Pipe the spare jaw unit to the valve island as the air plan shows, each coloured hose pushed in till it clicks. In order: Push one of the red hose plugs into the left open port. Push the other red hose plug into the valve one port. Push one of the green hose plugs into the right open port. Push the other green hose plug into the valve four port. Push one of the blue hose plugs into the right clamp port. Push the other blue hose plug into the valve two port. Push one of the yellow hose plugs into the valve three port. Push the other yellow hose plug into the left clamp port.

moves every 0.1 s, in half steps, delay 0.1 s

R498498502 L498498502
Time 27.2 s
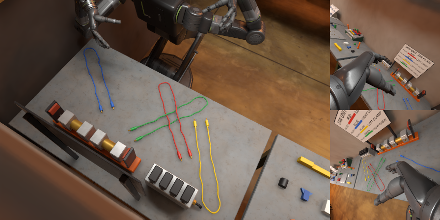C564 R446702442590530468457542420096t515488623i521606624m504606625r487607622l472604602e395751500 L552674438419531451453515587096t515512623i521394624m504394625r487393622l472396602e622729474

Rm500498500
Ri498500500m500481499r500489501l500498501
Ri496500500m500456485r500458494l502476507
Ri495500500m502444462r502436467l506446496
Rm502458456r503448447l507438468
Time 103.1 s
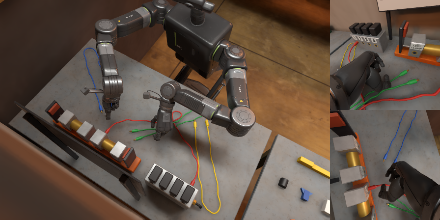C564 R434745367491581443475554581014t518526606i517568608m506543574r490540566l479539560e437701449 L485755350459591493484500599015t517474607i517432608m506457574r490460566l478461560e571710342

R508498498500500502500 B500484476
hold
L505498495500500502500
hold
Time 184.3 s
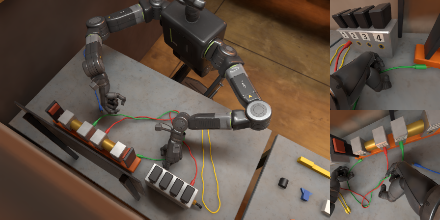C564 R457742370582554479443571458014t518526606i517568608m506543574r490540566l479539560e423720468 L503774319458591493485500599015t517474606i517432608m507457575r490460566l479461559e595707347

hold
Lt499499500i500502500
Lt500496500i501505500
hold
Lt500496500i501505500
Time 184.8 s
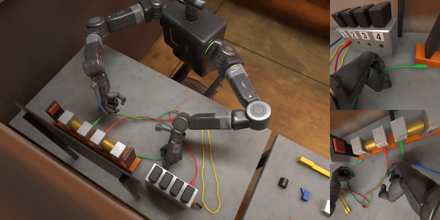C564 R457742370582554479443571458014t518526606i517568608m506543574r490540566l479539560e423720468 L503774319458591494485500599010t518472606i518436608m507457575r490460566l479461559e595707347

Li500505500
Lt499498500i500505500
Lt499498500i500505500
Lt499497500i500505500
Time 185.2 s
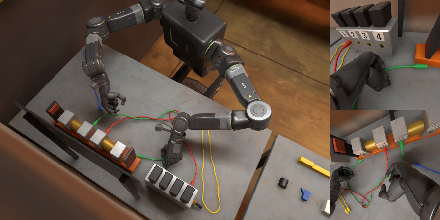C564 R458742370582554479443571458014t518526606i517568608m506543574r490540566l479539560e423720468 L503774319459591493485500599005t518469606i518442608m507457575r490460566l479461559e595707347

L500498502t500496500i501505500
Li501505500
Lt500496500i501505500
Li500504500
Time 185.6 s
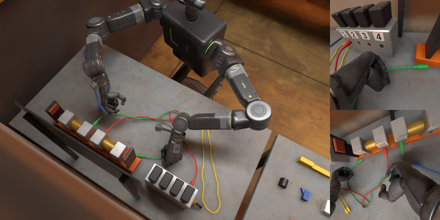C564 R458742370582554479443571458014t518526606i517568608m506543574r490540566l479539560e423720468 L504774319459591494485500599000t518465606i519447608m507457575r490460566l479461559e595707347

Lt499497500i500504499
Lt500496500i501505498
Lt500495500
Lt500497498i501504497m500500499
Lt501487493i502513491m500500497r500500498l500500498
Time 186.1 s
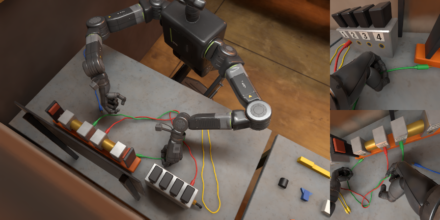C564 R458742371582554479443571458014t518526606i517568608m506543574r490540566l479539560e423720468 L504774319458591493485500599000t518463607i520448609m507457575r490460566l479461559e595707347

Lt502479485i504520483r500500497
Lt503475482i505523480m500500497l501500497
L510498498500502500500m500500497r500500497
L521496491m500500497r500500497l501499497
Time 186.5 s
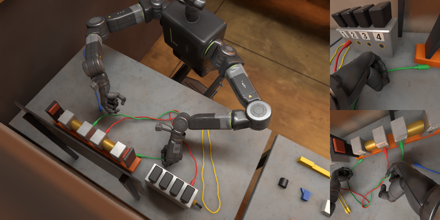C564 R457742370582554479443571458014t518526606i517568608m506543574r490540566l479539560e423720468 L504774319458591494485500599000t518463606i519449608m507456571r490460563l479461557e596708347

L530496489500502500500m500500497
L528496489r500500498l500500498
L519496494500502500500t502481487i504516485r499500500l500501500
Lt500495496i500499495m500500502r500500502l500501502
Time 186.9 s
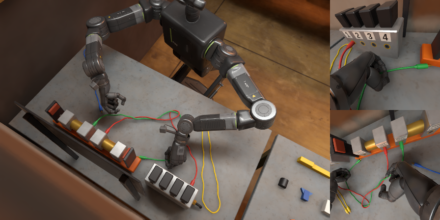C564 R458742370582554479443571458014t518526606i517568608m506543574r490540566l479539560e423720468 L509774316458591494487500599000t518463607i519449609m507456568r490460560l479460554e602709349

Lt499509501i498485499m499499504r500500504
Lt499513500i498483499r500500504l500499504
Lt499515502i498484501m500500502r500499503l500499503
Lt500506500i499494501m500500502r500500502l500500503
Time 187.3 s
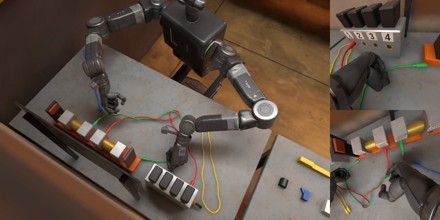C564 R457742370582554479443571458014t518526606i517568608m506543574r490540566l479539560e423720468 L509774316459591495487500599011t517471607i517434607m506456572r490460564l479461558e602709349

Lm500501503
L500494502i500502500
L501484504
L501472506
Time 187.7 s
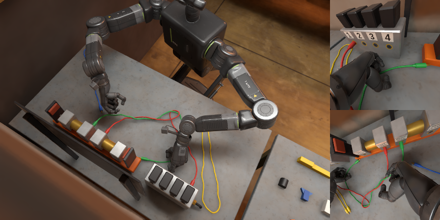C564 R457742370582554479443571458014t518526606i517568608m506543574r490540566l479539560e423720468 L509774316459591495487500599016t517475607i517431608m506457574r490460566l479461560e603709349

L498466509
L491468512
L472474523
L454482533500498500500
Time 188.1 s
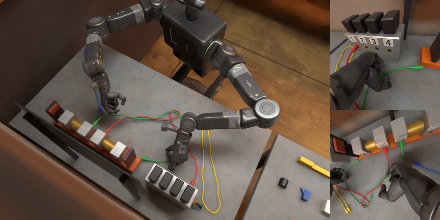C564 R458742370582554479443571458014t518526606i517568608m506543574r490540566l479539560e423720468 L508768318458591495487500599015t517475607i517432608m506457574r490460566l479461560e601707349

L443488540
L439488540
L438488533500498498500
L435488523501498494500
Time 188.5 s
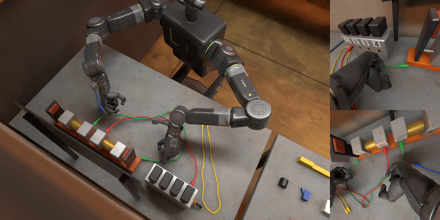C564 R457742370582554479443571458014t518526606i517568608m506543574r490540566l479539560e423720468 L497765325459591494486500599015t517475607i517432608m506457574r490460566l479461560e588703346

L440488507502498489500
L451488499501498487500
L469492497
L485494499501500496500
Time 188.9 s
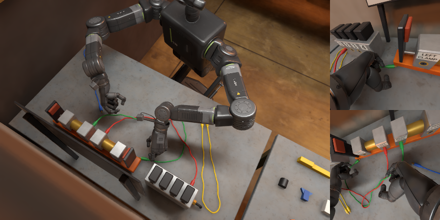C564 R457742370582554479443571458014t518526606i517568608m506543574r490540566l479539560e423720468 L485764326465594494484500599015t517475607i517432608m506457574r490460566l479461560e574700345

hold
hold
hold
L495508489498500500500
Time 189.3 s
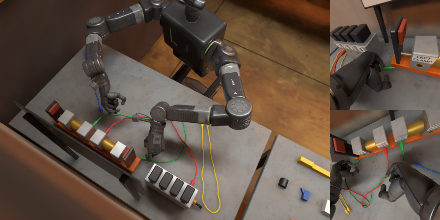C564 R458742370582554479443571458014t518526606i517568608m506543574r490540566l479539560e423720468 L485763326466594495484500599015t517475607i517432608m506457574r490460566l479461560e574700345

L490518476498500502500
L489524472498500502500
L491524479498500502500
L495524489
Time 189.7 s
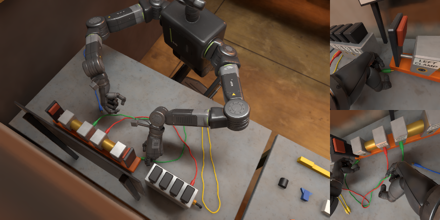C564 R457742370582554479443571458014t518526606i517568608m506543574r490540566l479539560e423720468 L483768321465594494484500599015t517475607i517432608m506457574r490460566l479461560e572703344

L497522497
L498522500
L498520502498502500500e492504500
L504512509499510504500
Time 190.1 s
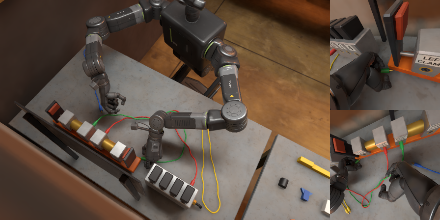C564 R458742370582554479443571458014t518526606i517568608m506543574r490540566l479539560e423720468 L482773320465593494485501599015t517475607i517432608m506457574r490460566l479461560e571705344

L513502520499518506500
L520500524502524508500
L521498528500528510500
L519498529500530510500
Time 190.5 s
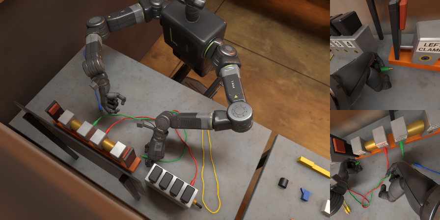C564 R458742370582554479443571458014t518526606i517568608m506543574r490540566l479539560e424720468 L485774324459591500500500600015t517475607i517432608m506457574r490460566l479461560e580706344

L517498529500530510500
L516498525500526508500
L513498522499520506500r499499500
L509498514501512504500
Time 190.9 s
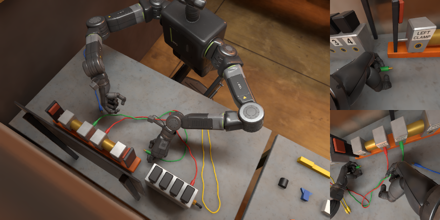C564 R458742370582554479443571458014t518526606i517568608m506543574r490540566l479539560e424720468 L488774329455589508518501598015t517475607i517432608m506457574r490460566l479461560e590708345

hold
hold
hold
Lr500500501
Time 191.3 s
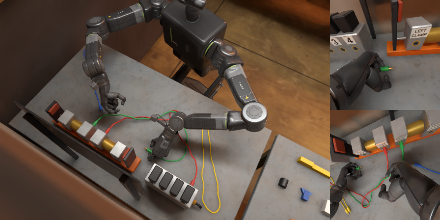C564 R457742370582554479443571458014t518526606i517568608m506543574r490540566l479539560e424720468 L488774330454589509521501598015t517474607i517432608m506457574r489459566l479461560e591709346

hold
hold
L503498503500508500500r501500500
L505498505500516502500
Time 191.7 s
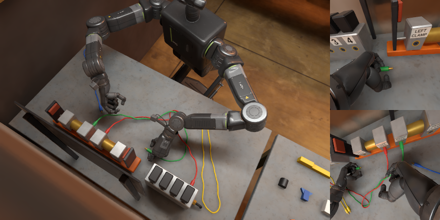C564 R457742370582554479443571458014t518526606i517568608m506543574r490540566l479539560e424720468 L489774330455589510522501597015t517474607i517432608m506457574r490460566l479461560e592709346

L508500506500522502500
L508500506500526502500
L508500508500528500500
L508500506500526500500i500501500
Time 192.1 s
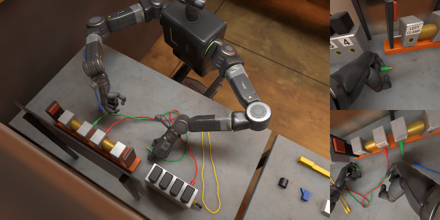C564 R458742371582554479443571458014t518526606i517568608m506543574r490540566l479539560e424720468 L490774331457588518539501592015t517474607i517431608m506457574r490460566l479461560e597709347

L506500507500520500500
L505502505502514500500e509508502
Lr499500500
L503502503
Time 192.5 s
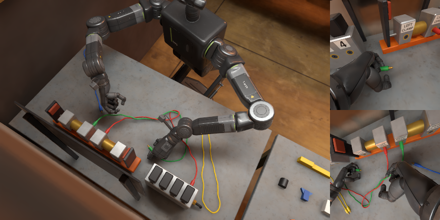C564 R458742370582554479443571458014t518526606i517568608m506543574r490540566l479539560e424720468 L491774332459588523549500587015t517474607i517431608m506457574r490460566l479461560e599710347

L501502504500500502500
Lt500497500
Lt500495500
hold
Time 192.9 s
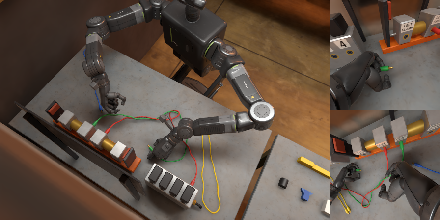C564 R458742370582554479443571458014t518526606i517568608m506543574r490540566l479539560e424720468 L491774332459588522549501587013t517472607i517432608m506457574r490460566l479461560e599710348

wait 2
Lt500499500
Lt500499500
Lt500498500
hold
Lt500498500
hold
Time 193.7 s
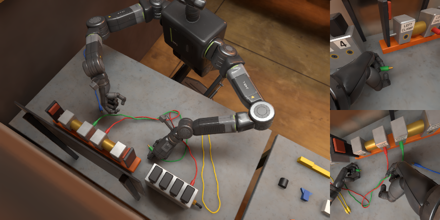C564 R458742370582554479443571458014t518526606i517568608m506543574r490540566l479539560e424720468 L491774332459588522549501587008t517467607i517432608m506457574r490460566l479461560e599710348

hold
Lt500499500
Lt500502499i500503499
Lt501494496i502510496m500500498r500499498l500500498
Lt502485491i503518491m500500497r500500497l501500497
Lt503478487i505522487m500500497
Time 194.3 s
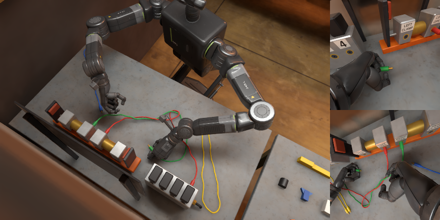C564 R458742370582554479443571458014t518526606i517568608m506543574r490540566l479539560e424720468 L491774332459588522549501587003t518465605i518436606m506457573r490460565l478461559e599710348

Li504519489m500500497r500500497l501499497
L501498504i504518491m500500497r500500497
L501488506t503481489m500500497l501500498
L504474507t503481488i504519490m500500497r500499497l500500498
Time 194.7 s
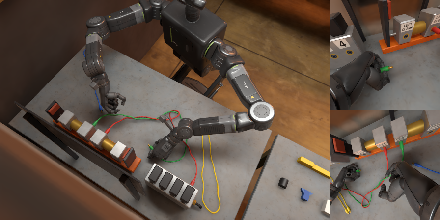C564 R457742370582554479443571458014t518526606i517568608m506543574r490540566l479539560e423720468 L491774332459588523549500587000t518462604i518438605m506457569r490460561l479460555e599710348

L504460509500500500500m500500497l500500498
L507456515
L508452519t502481487i504520488m500500497r500499498l500499498
L511454520
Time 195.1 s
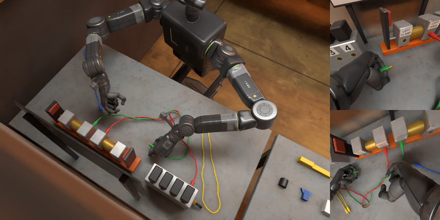C564 R458742370582554479443571458014t518526606i517568608m506543574r490540566l479539560e423720468 L492767334459588523549500587000t519461605i518438606m506457566r490459558l479460553e603708349

L507468515
Lm500499499r500499499l500499499
hold
hold
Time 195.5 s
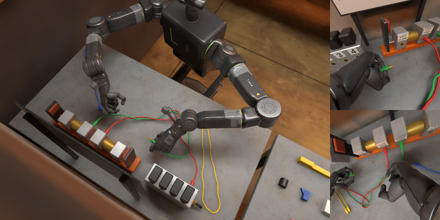C564 R458742370582554479443571458014t518526606i517568608m506543574r490540566l479539560e424720468 L494762336459588523549500587000t519461605i519438606m506456564r490458557l478459552e604708350

hold
hold
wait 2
L504494501500490500500
L510492500500480498500
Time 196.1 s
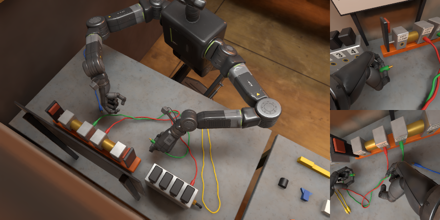C564 R458742370582554479443571458014t518526606i517568608m506543574r490540566l479539560e423720468 L494762336459588523548500588000t519461605i519438606m506456563r490458557l478458551e604708350

L514490499500472498500
L516490498500466498500
L518488498500462498500
L518488498500460498500e483486498
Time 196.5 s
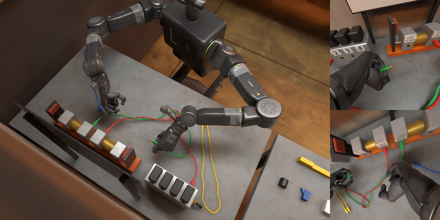C564 R458742370582554479443571458014t518526606i517568608m506543574r490540566l479539560e423720468 L497761334456589514529499596000t519461605i519438606m506456563r490458557l478458551e604708350

L518488498500460498500
L518488498499462496500
L518488498501462496500
L518488498502462498500
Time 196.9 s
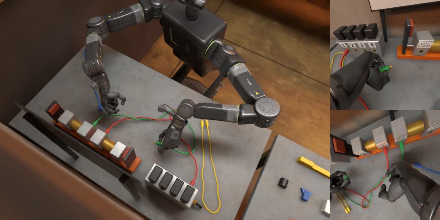C564 R457742370582554479443571458014t518526606i517568608m506543574r490540566l479539560e424720468 L500759333455589501502499600000t519461605i519438606m506456563r490458557l478458551e600705348

L518488498502462498500
L516488496502462498500
L516488496502460498500
L518490496502460498500e464478496
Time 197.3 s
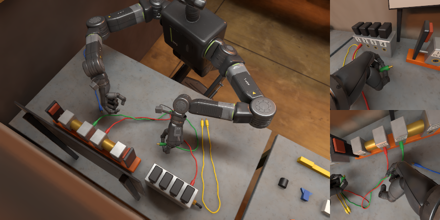C564 R458742370582554479443571458014t518526606i517568608m506543574r490540566l479539560e424720468 L504757331457590490474498597000t519461605i519438606m506456563r490458557l478458551e594702347

L518490498501462496500
L516488496502462498500
L516488496502462498500
L518488496502460498500
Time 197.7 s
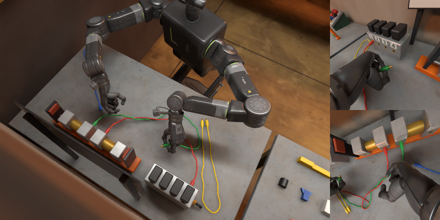C564 R457742370582554479443571458014t518526606i517568608m506543574r490540566l479539560e424719468 L508755330463591480449498586000t519461605i519438606m506456563r490458557l478458551e587699347

L516488498502462498500
L516488496504462499500
L516488496504462499500
L518490496502462498500e470480503
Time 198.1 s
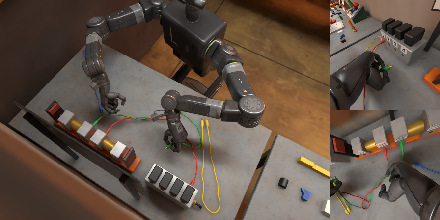C564 R457742370582554479443571458014t518526606i517568608m506543574r490540566l479539560e424719468 L511753328470592473428497569000t519461605i519438606m506456563r490458557l478458551e582697346

L515494493502462498500e466472506
L507502486502466500500
L495524477502478500500
L486542466502490500500
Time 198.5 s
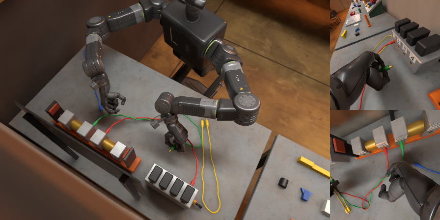C564 R457742371582554479443571458014t518526606i517568608m506543574r490540566l479539560e424719468 L514753326478592468413497549000t519461605i519438606m506456563r490458557l478458551e576695346

L481538463
L481522470
L486508483498500500500
L492502494
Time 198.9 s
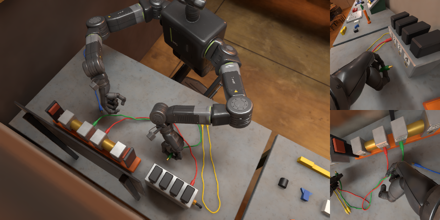C564 R458742370582554479443571458014t518526606i517568608m506543574r490540566l479539560e424719468 L510760318479593468412496547000t519461605i519438606m506456563r490458557l478458551e572698346

hold
hold
hold
hold
hold
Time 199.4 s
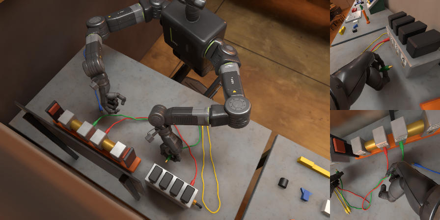C564 R457742370582554479443571458014t518526606i517568608m506543574r490540566l479539560e424719468 L509761318479592468412497547000t519461605i519438606m506456563r490458557l478458551e572698346

hold
hold
hold
hold
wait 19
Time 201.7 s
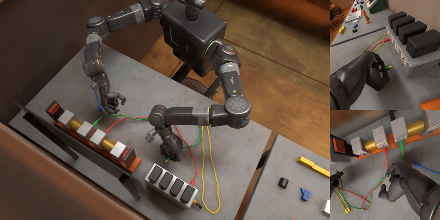C564 R457742370582554479443571458014t518526606i517568608m506543574r490540566l479539560e424719468 L509761318479592468412497547000t519461605i519438606m506456563r490458557l478458551e572698346

hold
hold
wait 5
L498498498505496497500
L493500495513494493500
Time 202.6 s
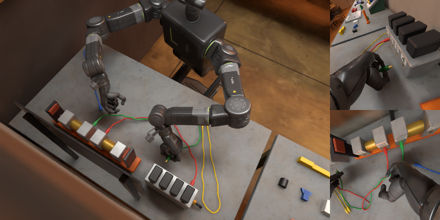C564 R458742370582554479443571458014t518526606i517568608m506543574r490540566l479539560e424719468 L510761318480592468412497547000t519461605i519438606m506456563r490458557l478458551e571698346

L488500492521492491500
L486502491523492491500
L488500492519492492500
L492500494513494493500
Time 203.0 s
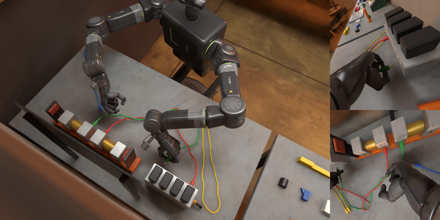C564 R457742370582554479443571458014t518526606i517568608m506543574r490540566l479539560e424719468 L507762316487597480409496541000t519461605i519438606m506456563r490458557l478458551e565698346

L495498497507496496500
hold
hold
Lt503482488m500499499r500499499
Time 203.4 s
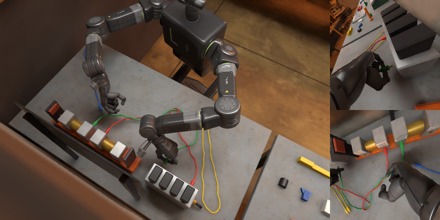C564 R458742370582554479443571458014t518526606i517568608m506543574r490540566l479539560e424719468 L506762315490598485408496539000t519461605i519438606m506456563r490458557l478458551e563699346

hold
hold
hold
hold
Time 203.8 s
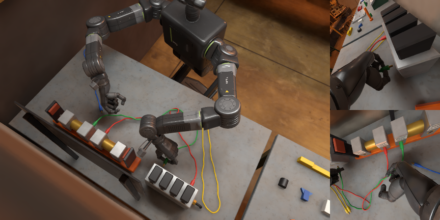C564 R457742370582554479443571458014t518526606i517568608m506543574r490540566l479539560e424719468 L507762315490598484408496539000t521461605i519438606m506455562r490457556l478458551e563699346

hold
hold
hold
hold
hold
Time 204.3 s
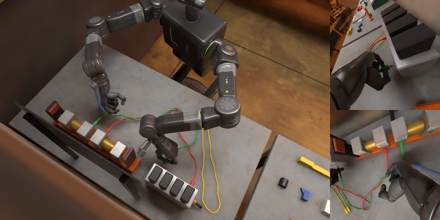C564 R457742370582554479443571458014t518526606i517568608m506543574r490540566l479539560e424719468 L507762315490598484408496539000t521461605i519438606m506455562r490457556l478458551e563699346

hold
hold
hold
hold
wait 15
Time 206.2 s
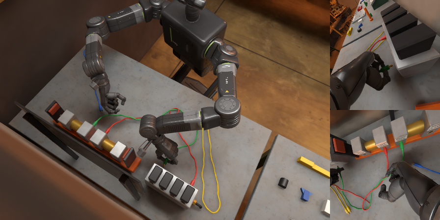C564 R457742370582554479443571458014t518526606i517568608m506543574r490540566l479539560e424719468 L507762315490598484408496539000t521461604i519438606m506455562r490457556l478458551e563699346

hold
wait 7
Lt500482489i504520487
hold
hold
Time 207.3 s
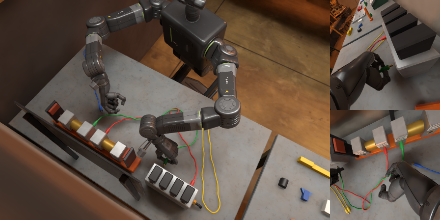C564 R457742370582554479443571458014t518526606i517568608m506543574r490540566l479539560e424719468 L507762315490598484408496539000t520461605i518438606m506455562r490457556l478458551e563699346

hold
hold
hold
hold
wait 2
